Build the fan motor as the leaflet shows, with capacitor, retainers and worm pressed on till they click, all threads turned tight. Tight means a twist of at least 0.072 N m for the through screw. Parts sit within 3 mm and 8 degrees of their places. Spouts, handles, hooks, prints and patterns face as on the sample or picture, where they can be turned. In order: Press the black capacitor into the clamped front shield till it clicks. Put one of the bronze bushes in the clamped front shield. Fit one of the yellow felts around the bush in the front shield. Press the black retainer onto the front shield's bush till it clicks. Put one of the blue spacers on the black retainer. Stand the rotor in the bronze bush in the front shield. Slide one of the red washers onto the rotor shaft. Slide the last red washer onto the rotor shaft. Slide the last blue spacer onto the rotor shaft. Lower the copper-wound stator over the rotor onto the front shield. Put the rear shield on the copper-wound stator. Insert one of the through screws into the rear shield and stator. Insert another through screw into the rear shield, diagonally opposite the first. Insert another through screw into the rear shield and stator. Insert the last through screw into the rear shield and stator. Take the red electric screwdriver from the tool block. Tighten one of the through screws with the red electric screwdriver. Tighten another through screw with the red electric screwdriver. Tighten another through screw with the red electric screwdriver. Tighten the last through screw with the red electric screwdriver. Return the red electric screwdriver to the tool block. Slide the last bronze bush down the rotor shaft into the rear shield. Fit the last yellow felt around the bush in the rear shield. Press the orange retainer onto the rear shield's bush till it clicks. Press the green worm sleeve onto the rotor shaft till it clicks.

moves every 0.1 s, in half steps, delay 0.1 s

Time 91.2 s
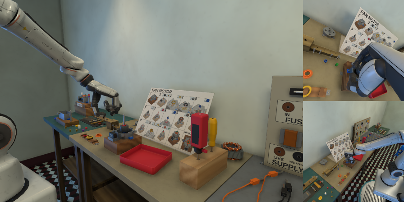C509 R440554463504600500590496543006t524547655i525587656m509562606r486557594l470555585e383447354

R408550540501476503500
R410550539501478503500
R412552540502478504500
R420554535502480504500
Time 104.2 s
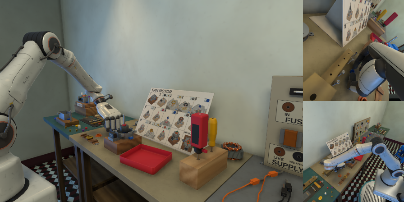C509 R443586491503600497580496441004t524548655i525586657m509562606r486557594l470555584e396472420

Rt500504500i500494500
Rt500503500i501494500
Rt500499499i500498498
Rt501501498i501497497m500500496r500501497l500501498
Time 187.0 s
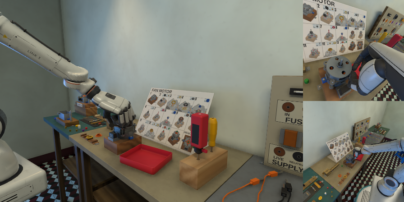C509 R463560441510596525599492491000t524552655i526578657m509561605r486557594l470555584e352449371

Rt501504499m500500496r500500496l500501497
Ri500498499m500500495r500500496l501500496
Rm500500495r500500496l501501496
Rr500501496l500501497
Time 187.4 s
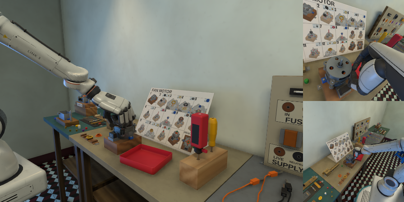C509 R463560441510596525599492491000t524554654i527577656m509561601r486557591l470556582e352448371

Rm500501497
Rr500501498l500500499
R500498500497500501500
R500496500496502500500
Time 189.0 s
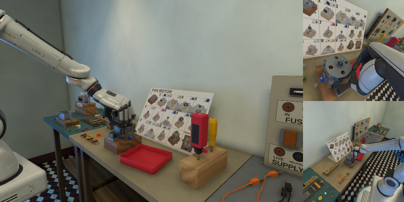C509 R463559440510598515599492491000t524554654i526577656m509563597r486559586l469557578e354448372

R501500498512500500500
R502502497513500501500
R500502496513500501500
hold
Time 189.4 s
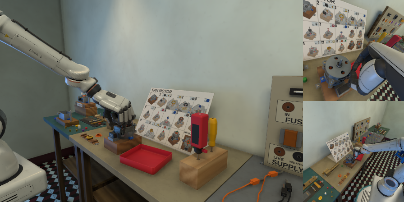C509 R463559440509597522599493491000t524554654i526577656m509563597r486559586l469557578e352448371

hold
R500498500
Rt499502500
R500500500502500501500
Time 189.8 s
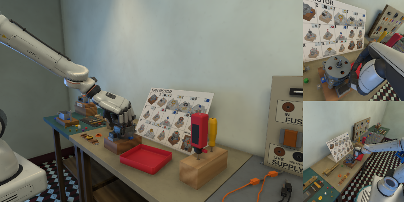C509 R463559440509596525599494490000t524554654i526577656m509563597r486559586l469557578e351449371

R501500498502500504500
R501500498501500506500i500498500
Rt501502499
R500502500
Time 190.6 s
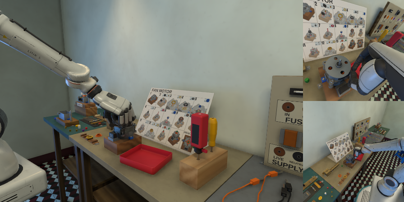C509 R463560440506596526599497490000t524554655i526577657m509562597r486559586l469557578e352448372

hold
Rm500500501r500500501
hold
R500498500
R500496500501500503500
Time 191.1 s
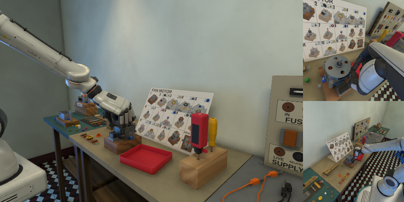C509 R463560440506596526599496490000t524554655i526577657m509562598r486559587l469557578e352448372

R503496499501500506500
R503498499502500508500
R501500498503500507500
hold
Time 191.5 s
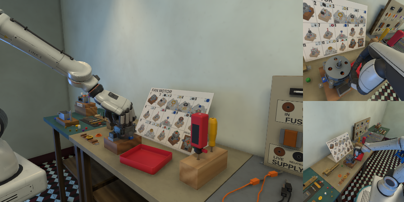C509 R463559440502596528600501490000t524556654i526576657m509562598r486559587l469557578e352448373

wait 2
Rm500500501l501500501
Rt500497500i499503500m500500503r499499503l501500502
Rt500494501i499507500m500498505r500498505l501498504
Rt500494501i499508500m500498505r500498505l500498504
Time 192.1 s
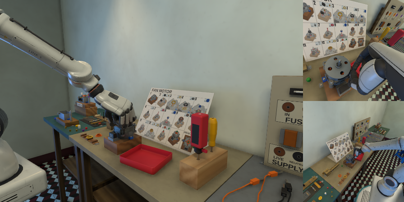C509 R463560440501596528600502490000t524555654i526577657m509562599r486558589l470557580e352448373

Rm500500503r500500503l500499503
Rm500501503r500500502l500500502
hold
Rr500500501
hold
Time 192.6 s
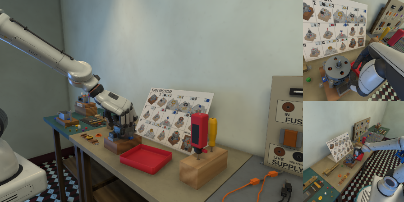C509 R463560440501596528600502490002t524549655i525585657m509561605r486557593l470555584e352448373

hold
R500480500
R500460500
R500452500
R500458500
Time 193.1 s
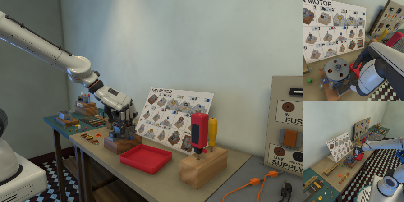C509 R463554440501596528600501490002t524550655i525585657m509561605r486557594l470555584e350449371

R500474500
hold
hold
R500500500
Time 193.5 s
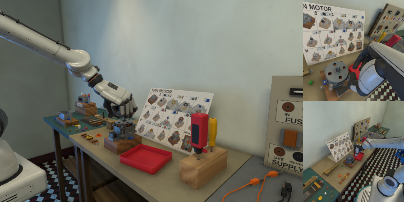C509 R463550440501596528600502490002t524550655i525585657m509561605r486557594l470555584e348449370

hold
R499486506497496501500
R496462514491488499500
R487458537488480497500
R475478567486476496500
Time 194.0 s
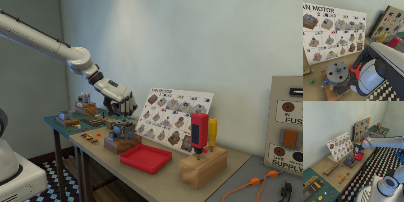C509 R462546442500597525600501494002t524550655i525585657m509561605r486557594l470555584e347449369

R469504589483472497500
R466524594483470497500
R464536593486470496500
R464538593487472494500
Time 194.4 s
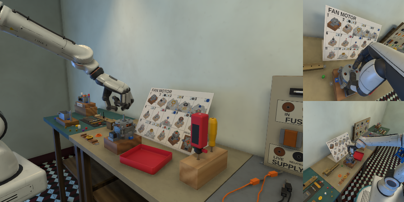C509 R456545458500599512599499515002t524550655i525585657m509561605r486557594l470555584e356448372

R464536593488472493500
R462538592488470493500
R463538590489470491500
R462538592487470490500
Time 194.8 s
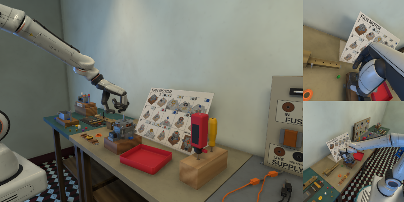C509 R449554478503600501593497536002t524550655i525585657m509561605r486557594l470555584e366447382

R461538591487470490500
R463538587490472489500
R465542580493474489500
R471546562495476490500
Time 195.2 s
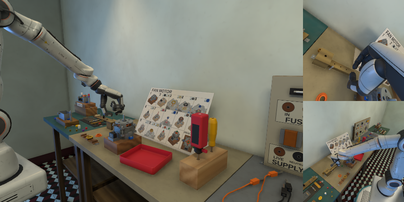C509 R441562498513599491583494556002t524550655i525585657m509561605r486557594l470555584e372449398

R481548542497480493500
R490544520499488494500
R497532505501492498500
hold
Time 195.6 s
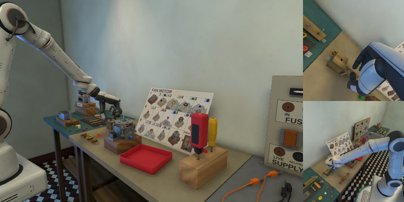C509 R438572508520597488573493567002t524550655i525585657m509561605r486557594l470555584e375452409

R502502497
hold
hold
hold
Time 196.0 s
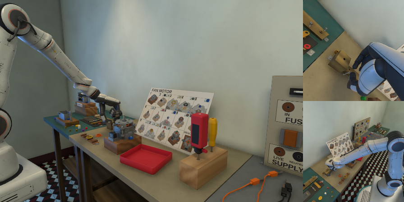C509 R438574508520597490572492569002t524550655i525585657m509561605r486557594l470555584e375453409

hold
R500496496
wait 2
R501500498
hold
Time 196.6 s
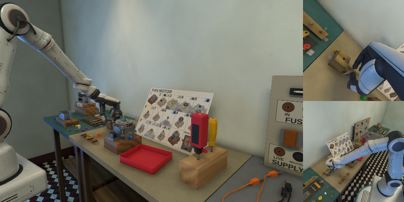C509 R438573508520597490572492569002t524550655i525585657m509561605r486557594l470555584e375452409

R501500498
R499508502
R500518504501500498500
R500522504
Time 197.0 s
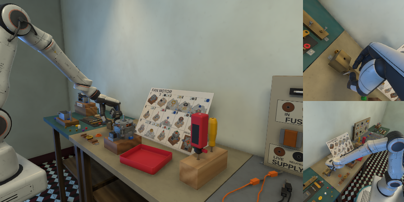C509 R438575508520597490572492569002t524550655i525585657m509561605r486557594l470555584e375453410

R500518500
R501510498500500500500
R501502498
hold
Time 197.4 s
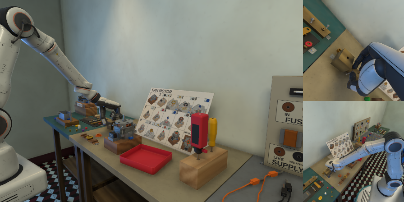C509 R438579509521597490572492569002t524550655i525585657m509561605r486557594l470555584e376454412

hold
Rt500505500i500495500
hold
Rt500505500i501495500
Rt500503500i501495500
Rt500503500i501495500
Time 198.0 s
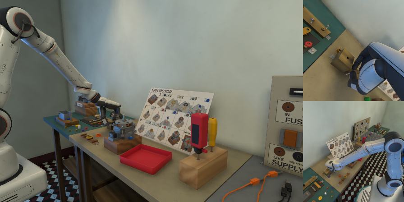C509 R438579509521597490572492569000t524554655i526580657m509561605r486557594l470555584e376454413

Rt500499500i500499500
Rt500501498i500498498m500500499r500500499
Rt501502498i500498498m500500496r500500496l501501497
Rt501504498i501497498m500499495l501501496
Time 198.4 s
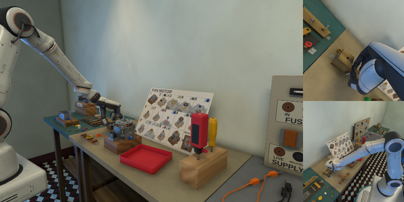C509 R438579509521597490572492569000t524554655i526578657m509561605r486557593l470555584e376454412

Rt500503499i500498499m500500495r500500496
Rt500503499m500500496r500501496l500501497
Rm500501497l500501497
Rm500501498
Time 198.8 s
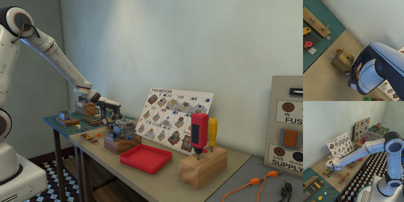C509 R438579509521597490572492569000t524554655i526578657m509561599r486557588l470556580e376454412

R499492497
R499482497
R498474499
R500472500
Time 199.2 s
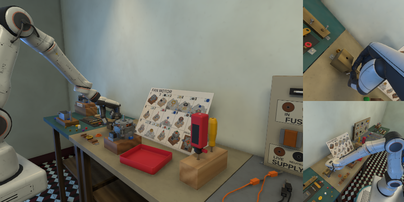C509 R438577509521597490572492569000t524555655i526578657m509562597r486558587l470557578e376453411

R503468495500504500500
R506460490500510500500
R514454481500518500500
R529452464500526500500
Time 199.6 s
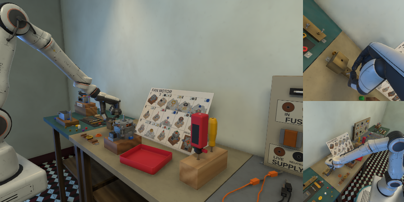C509 R438570508521597489575491566000t524555655i526578657m509562597r486558587l470557578e375452408

R539456451500532500500l500500501
R543460444497536501500
R544462443497536501500
R544464443498536499500m500500501l501500500
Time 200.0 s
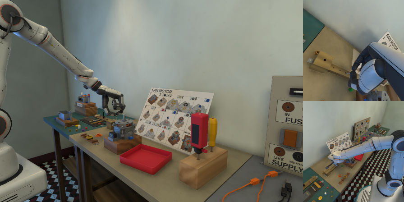C509 R446561498517597485588492547000t524555655i526578657m509562597r486558587l469557578e374451403

R547464439498536499500
R545464441498536499500
R547462439498536499500
R547464439497536498500
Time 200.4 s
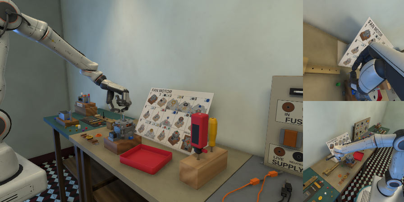C509 R455553485512598482597492522000t524555655i526578657m509562598r486558587l470557578e374450400

R544468443497534498500
R540478450498530499500
R532492459498524499500
R520512475497516501500
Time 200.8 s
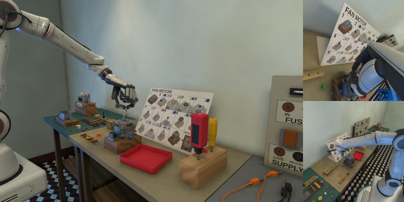C509 R464546473507597479600492497000t524555655i526578657m510562598r486558587l470557578e376450399

R510520487498510499500
R503514495
hold
R498500499498500499500
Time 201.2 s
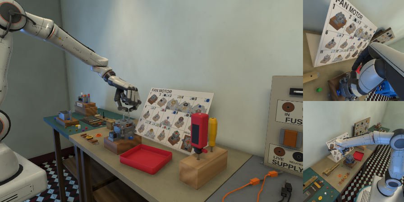C509 R466549470505597478599492488000t524555655i526578657m509562598r486558587l470557578e378451401

hold
R501498498
hold
R497500493501500503500
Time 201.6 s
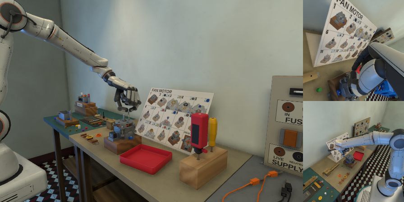C509 R466549470506597477599491488000t524555655i526578657m510562598r486558587l470557578e378451402

R492502486503500507500
R491502480505500508500
R489500479505500508500
R492500483503500507500
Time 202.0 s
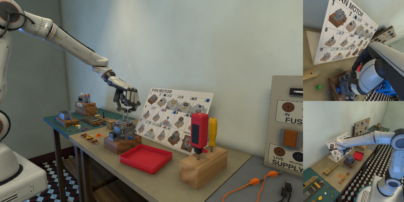C509 R465550468502598479599495488000t524555655i526578657m510562598r486558587l470557578e377450400

R496504491
R499504497
R498504499
R498504499
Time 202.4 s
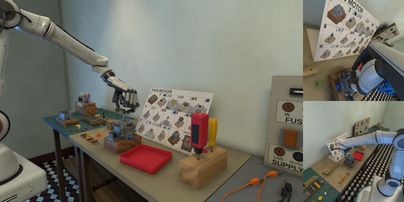C509 R464551466499598480599498488000t524555655i526578657m510562598r486558587l470557578e376450398

R499504497
R499504497
hold
hold
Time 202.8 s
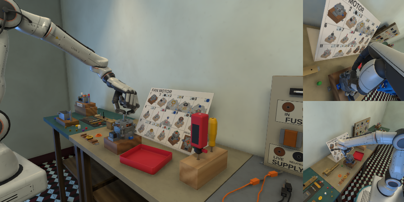C509 R464552466499598480599498488000t524555655i526578657m510562598r486558587l470557578e377450398

hold
hold
hold
R498498499
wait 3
R498510499
R499522497
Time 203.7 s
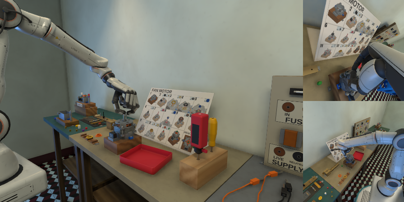C509 R463552466499598480599498488000t524555655i526578657m510562598r486558587l470557578e377450398

R499528497
R499526497
R501516498
R501508498
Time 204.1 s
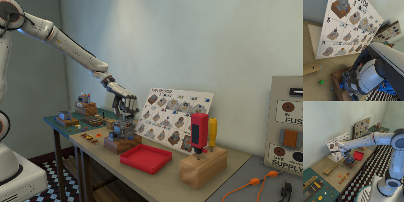C509 R463558466499598480599498488000t524555655i526578657m510562598r486558587l470557578e378450400

R499504497
R498504499
R498502499
hold
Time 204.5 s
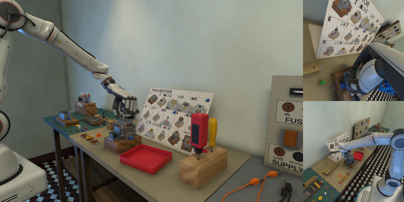C509 R463559466499598480599498488000t524555655i526578657m509562598r486558587l470557578e378450400

hold
hold
Rt500501499i500499500
Rt500499500i500499500
Ri500501500
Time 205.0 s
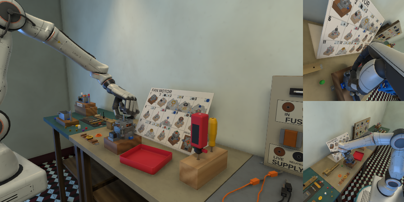C509 R463559466499598480599498488000t524555655i526578657m510562598r486558587l470557578e378450400

Rt500498500i500502500
Rt500497500i500503500
Rt500496500i499505500m500500503r500500503l500500502
Rm500499505r500498504l500498504
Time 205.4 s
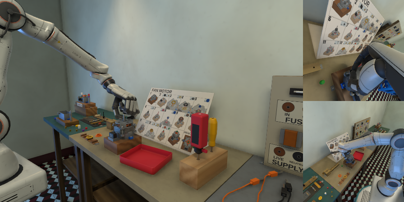C509 R463559466499598480599498488000t524553655i526580657m509562598r486558587l470557578e378450400

Rr500498504
Rm499500503r499500503l501499503
Rm499500503r500500502l501500502
Rr500501502l500500502
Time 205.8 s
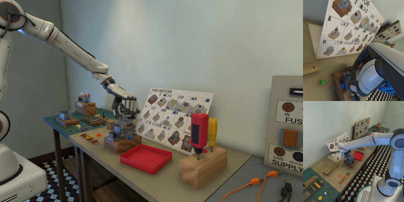C509 R463559466499598480599498488002t524550655i525584657m509562603r486557592l470555583e378450400

Rr500500502
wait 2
R501476498
R501454498
R498444499
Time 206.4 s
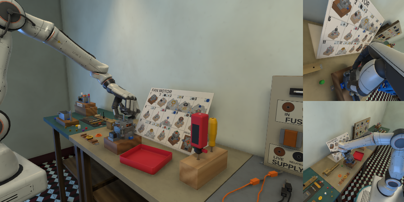C509 R463558466499598480599498488002t524550655i525584657m509561605r486557594l469555584e378450400

R498450499
R498470499i501500500
hold
hold
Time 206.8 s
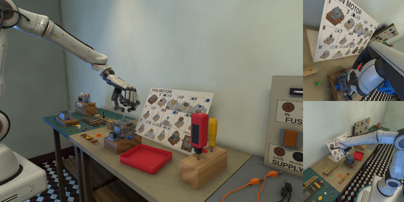C509 R463548466500598480599498488002t524550655i525584657m509561605r486557594l469555584e376449397

R501500498i499500500
hold
R501498498
hold
hold
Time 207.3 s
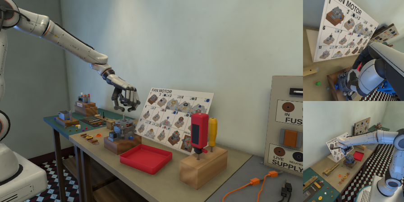C509 R464548466499598480599498488002t524550655i525585657m509561605r486557594l469555584e376449397

hold
Rt500498501i500502502m500501501
Rt501490510i498515514m499502513
Rt499466522i501537522m498519548
Rt501447520i506553517m497561568
Rt500451510i505544505m499580555
Rt498467499i508524497m502558524
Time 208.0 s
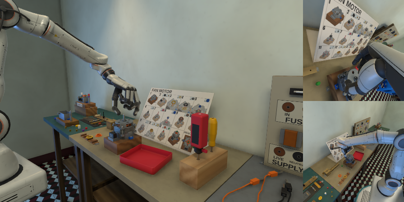C509 R463548466499598480599498488063t524517676i526623680m507580655r486557594l469555584e376449397

Rt497486497i505509498m503531502
Rm502513499
hold
R501498498t499505501i500498500m500499500
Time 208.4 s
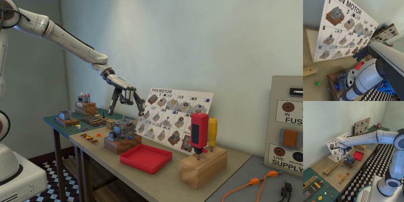C509 R463548466499598480599498488136t522485675i534647677m509645678r486557594l469555584e376449397

R511486486500504500500t500511501i500491501m500490500
R527470467503510499500t500516501i500486501m500488500
R544460447506514499500t500513500i500487500m500488500
R561462432506516499500t500512500i500489500m500488500
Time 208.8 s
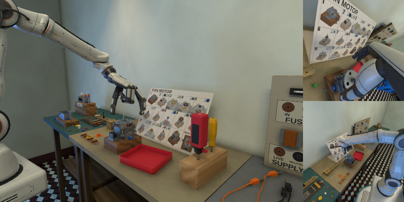C509 R466545463499598481599498485122t522496677i534639678m509639678r486557594l469555584e376449396

R571464422504520498500t500513500i500489500m500488500
R572466417503520499500t500515500i500488500m500488500
R571466419504520498500t500513500i500488500m500488500
R570466421505520496500t500511500i500488500m500488500
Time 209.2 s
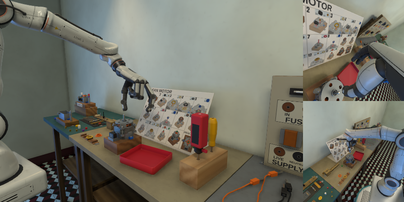C509 R480537447496599485596499471090t522512677i534623678m509624678r486557594l469555584e377449392

R571466419502520497500t500509500i500488500m500488500
R570466421502518497500t500509500i500488500m500488500
R570466421503518495500t500508500i500495500m500495500
R570466421503520495500t500502500i500495500m500495500
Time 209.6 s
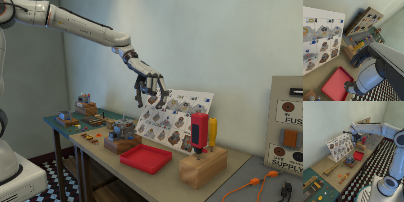C509 R496530430496599490590500457062t522525677i534608678m509608678r486557594l469555584e380449391

R569468422502520497500t500502500m500497500
R570468421500520496500t500502500
R570468421501520494500t500499500m500499500
R568466420503520495500t500502500i500498500m500498500
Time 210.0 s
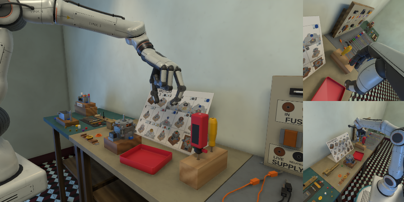C509 R511523412496600493583499444053t522529677i534603678m508603678r486557594l469555584e388451390

R567466421503518495500t500501500i500499500m500499500
R568470424501518494500
R562486430501518494500i500501500
R551506440500516496500
